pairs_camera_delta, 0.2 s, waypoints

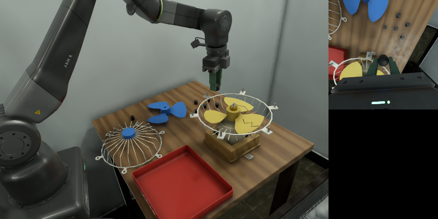R 190 -91 827, 11 83 55, 61 -49 62, 30. Camera 571, -11 -83 -55

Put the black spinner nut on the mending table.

position x=-11 y=-9 z=+60 rotation rx=+1.0 ry=+8.3 rz=+5.5 grip=-3
